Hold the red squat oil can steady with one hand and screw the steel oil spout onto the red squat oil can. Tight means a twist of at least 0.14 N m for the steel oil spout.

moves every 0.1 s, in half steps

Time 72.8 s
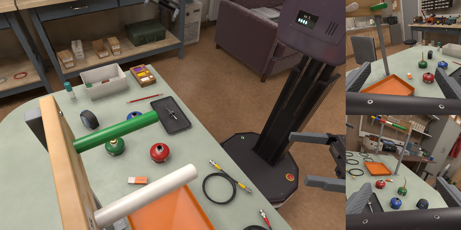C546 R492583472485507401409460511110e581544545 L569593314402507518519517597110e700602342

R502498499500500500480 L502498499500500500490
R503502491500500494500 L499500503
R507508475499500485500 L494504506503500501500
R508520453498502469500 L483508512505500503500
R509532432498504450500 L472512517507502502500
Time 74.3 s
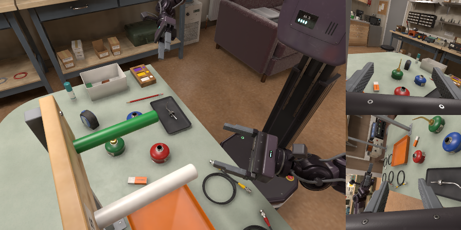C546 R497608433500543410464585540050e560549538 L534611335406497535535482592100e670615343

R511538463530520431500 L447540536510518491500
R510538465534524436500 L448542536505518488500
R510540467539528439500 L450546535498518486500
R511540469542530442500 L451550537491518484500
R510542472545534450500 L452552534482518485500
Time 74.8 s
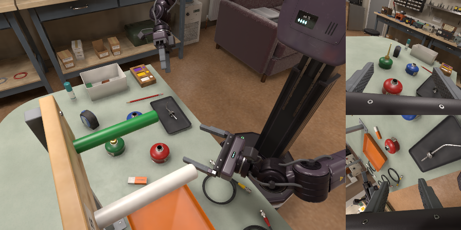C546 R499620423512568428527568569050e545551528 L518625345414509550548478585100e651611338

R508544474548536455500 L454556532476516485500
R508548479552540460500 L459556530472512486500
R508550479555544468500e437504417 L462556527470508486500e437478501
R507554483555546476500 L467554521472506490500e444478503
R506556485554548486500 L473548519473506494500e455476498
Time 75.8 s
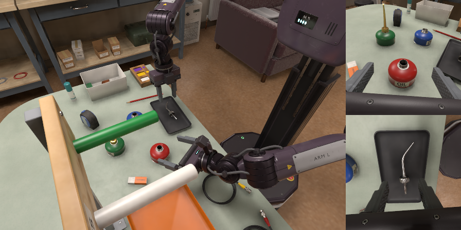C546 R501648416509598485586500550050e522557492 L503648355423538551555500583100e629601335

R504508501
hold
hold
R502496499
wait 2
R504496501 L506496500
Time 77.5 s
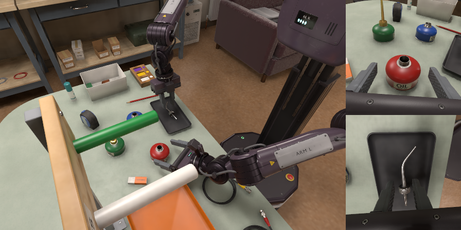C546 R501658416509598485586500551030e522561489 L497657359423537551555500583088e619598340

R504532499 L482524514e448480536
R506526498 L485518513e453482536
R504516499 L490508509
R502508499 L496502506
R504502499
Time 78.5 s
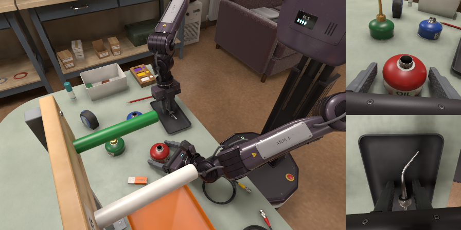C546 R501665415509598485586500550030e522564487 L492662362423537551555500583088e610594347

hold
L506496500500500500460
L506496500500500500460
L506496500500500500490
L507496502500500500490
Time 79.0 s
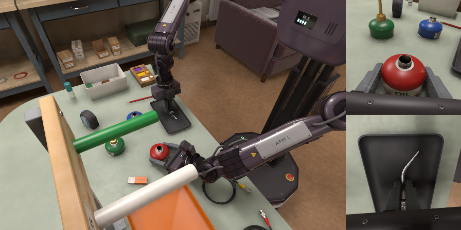C546 R501665415509598485586500551006e522564487 L492662362423537551555500583069e609594348

L507496502500500500490
hold
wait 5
R504498501 L507494502
hold
L507494502
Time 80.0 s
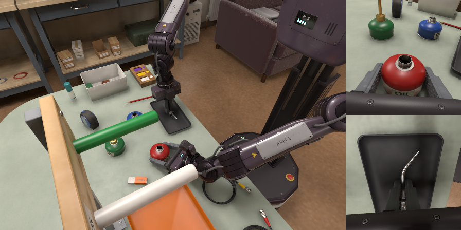C546 R501665415509598485586500551006e522564488 L492662362423538551555500583069e610594347

hold
L507496502
hold
R502484499 L506494500
R503466497498498501500 L506492500
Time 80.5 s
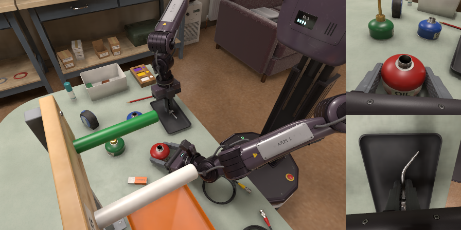C546 R501664415509598485586500551006e522563488 L493662362423538551555500583069e611595346

R503440491492490501500 L507488502
R505422482484480501500 L508484504
R504418467470464504500 L509482503
R505426458458448507500 L511480503
R504438453452444514500 L516480505
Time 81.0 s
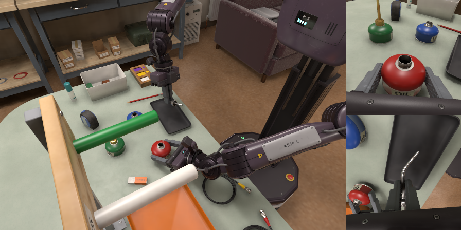C546 R502643407513592463565520573006e524558497 L494658363423538551555500583069e615596343

R504450453451444518500 L521484508
R504458453450446522500e509496520 L524490509
R504464454450450529500 L523496507501500502500
R502470455450452533500 L523504505
R504474454451454537500 L518506505
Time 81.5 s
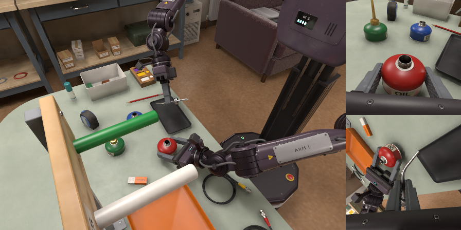C546 R502634394519571432515566573006e527558503 L499658365422537551555500584069e623600338

R503478457452458541500 L514510504
R501480458453460545500 L509510503
R502484460452462547500 L507510502
R503486459453466549500 L505508503
R504488461453470551500 L505506503
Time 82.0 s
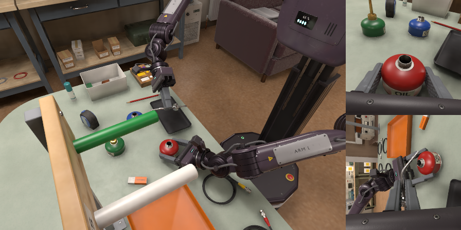C546 R502629383522544413459585533006e527563503 L501661365423537551555500583069e624601339

R506490460455472555500 L504506501
R505494463455474557500 L504504499
R505496463455476557500e490528457 L504500499
R503498463456480558500
R503500463457482560500
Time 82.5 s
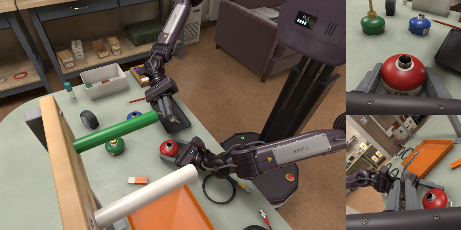C546 R502628372526518405416553487006e525570494 L501662365423537551555500583069e623601340

R505504465458484560500
R506508467462488557500
R505510471467492548500
R503512478473494538500
R503512482483496525500
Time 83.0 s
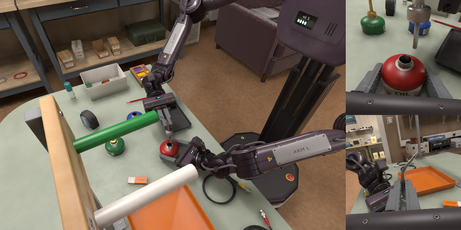C546 R503631365531502405405507469006e526581481 L501662365423537551555500583069e623601340

R504514486492498513500
hold
hold
hold
R504498499
R504498499
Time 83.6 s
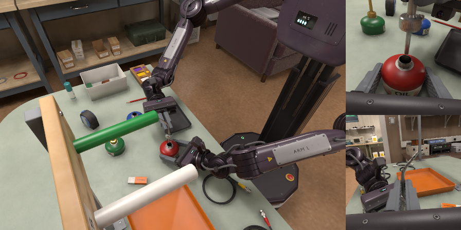C546 R503633363532500405405500468006e527584477 L501662365423537551555500583069e624601340

hold
L502498499
L500498500
L502498499
hold
hold
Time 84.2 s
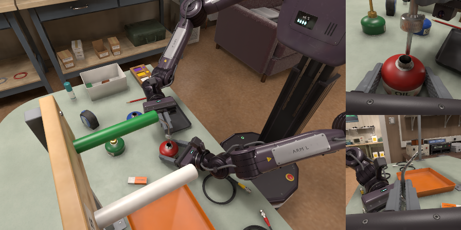C546 R503633363532500405405500468006e527584477 L500662365423537551555500583069e623601340

hold
R502504499498500501500
R502514499
R506524498
R505530496498500501500
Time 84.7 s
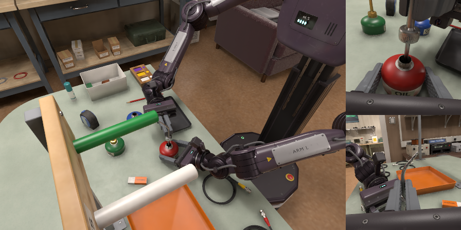C546 R503637363532499405405500468006e529587475 L500662365423537551555500583069e623601340

R504532499
R504530499
R504522499
R504512501
R503508501
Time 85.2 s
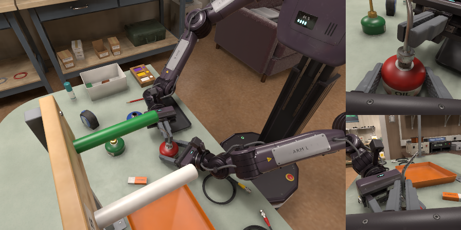C546 R503644363532499405405499468006e532593470 L500662365423537551555500583069e623601340

R504504501
R504504499
hold
R502502499
R503502501
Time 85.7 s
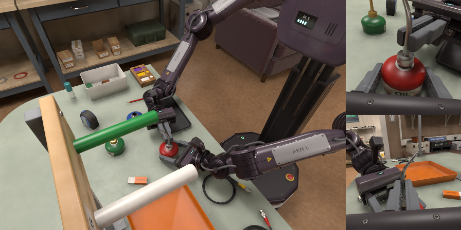C546 R503646362532499405405500468006e533594469 L500662365422537551555500584069e623601340

hold
hold
R503500501501510502500
R503500501501524502500
R502500499500540500500
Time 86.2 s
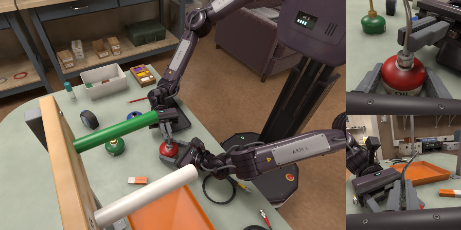C546 R503646362520499402402499480006e533593473 L500662365423537551555500583069e623601340

R503500501500552500500
R501500502500560500500
R500500500502562499500
R500500500502562499500
R500500500500562500500
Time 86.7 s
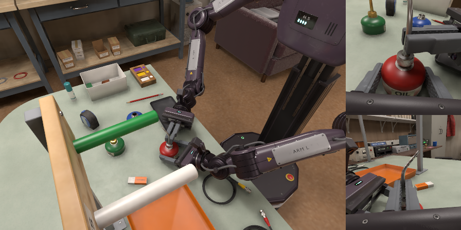C546 R502646362463499407407499537006e536596484 L501662365423537551555500583069e623601340

R500502500500562500500
R503502501500558500500
R503502503500544500500
R503502501502528499530
R503502501502514499500
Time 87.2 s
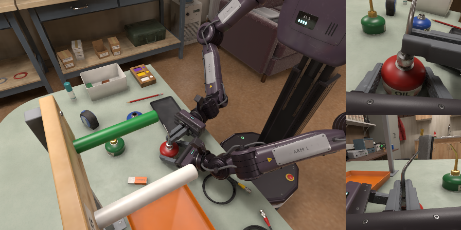C546 R502646363429499429430499571006e546608475 L501662365423537551555500583069e623601340

hold
hold
hold
hold
hold
hold
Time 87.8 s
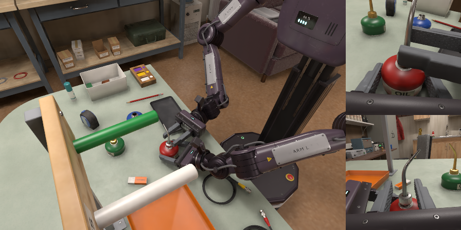C546 R502646363429499430430499571036e547608475 L501662365423537551555500583069e623601340

R503496501503488497533
R501496502508472493500
R499496504518454486500e438424562
R504496505530440482500
R502498508542434480500
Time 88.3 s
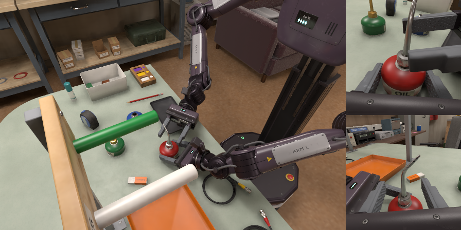C546 R502646363461520410408498540067e535594487 L500662365423537551555500583069e623601340

R505502509549434482500
R502504508555434488500
R503508503557436494500
R501506502559438502500
R503506501559438508500
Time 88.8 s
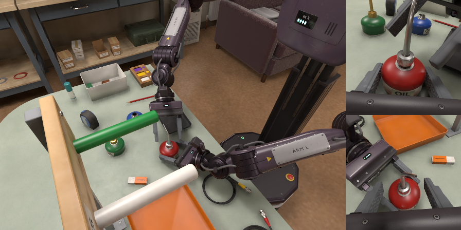C546 R502648364510561422401498486069e523571482 L500662365423537551555500583069e623601340

R502504499557438515500
R502504499555438522500
R502500499554438529500
R504500499547436533500
R503500497540434538500
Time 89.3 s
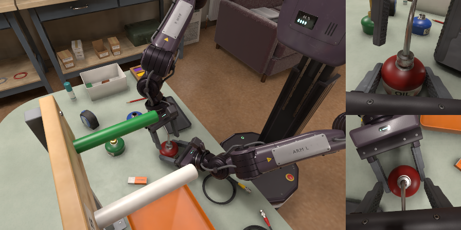C546 R502650364522595478431499428069e524553443 L500662365423537551555500583069e623601340

R504500499534434539500
R504504499524440534500
R503510501516448529476
R501508504509462520500
R503504503504474511460
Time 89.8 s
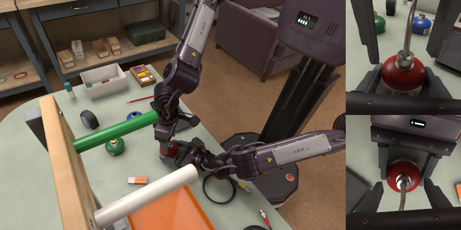C546 R502652363501600500472500404069e535547425 L501662365422537551555500583069e623601340

R503500501502488506460
R503498503501496502460
R503498503500500500460
R503498503500500500463
hold
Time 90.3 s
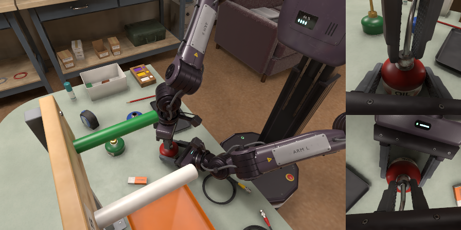C546 R502652363500600500475500403023e535547424 L501662365422537551555500583069e623601340

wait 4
R504498505
hold
hold
R503500503
hold
R503498503500504500500
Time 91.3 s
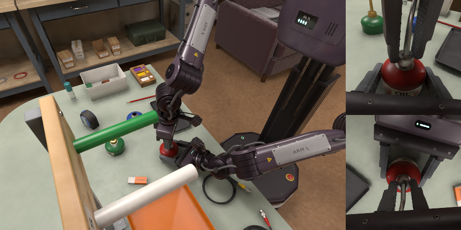C546 R502653364500600500475500403023e535547424 L501662365423537551555500583069e623601340

R503498503500526500500
R505500503500554500500
R505500503500582500500
R505498503498602501500
R503500503498610501500
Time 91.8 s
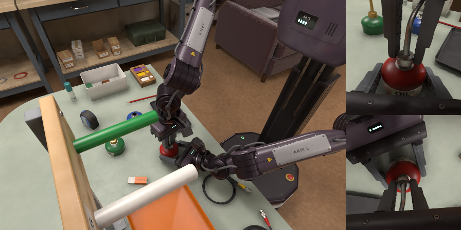C546 R503652364499600500419500442023e534551425 L501662365422537551555501583069e623601340

R503500503498612501500
R503500503500612500500
R503498501498612501500
R503498501498612501500
R503498501498612501500
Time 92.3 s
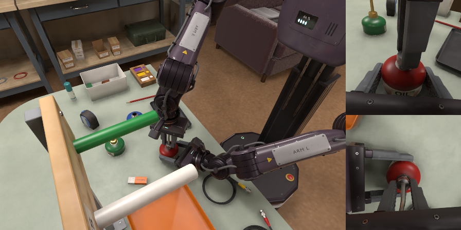C546 R503653363500600500410500544023e534557427 L500662365422537551555500584069e623601340

R503500503501612502500
R501500504501612502500e511516490
R501500504501612502500
R501498504499612503500e505504490
R501500504499612503500e506498492 Le492498502
